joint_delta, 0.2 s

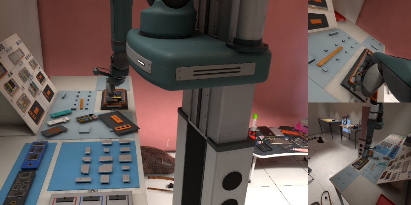R joints 86 68 112 -34 19, 121 -468 12, 19 4 -98, -19 -98 -8, 4, tips 18 33 107, 18 59 108, 6 45 64. Torso joints 803. Base. Camera 355 767 527, -31 -87 -38, -95 32 3

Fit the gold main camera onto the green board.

R499501499500501499m500500500 B500500500
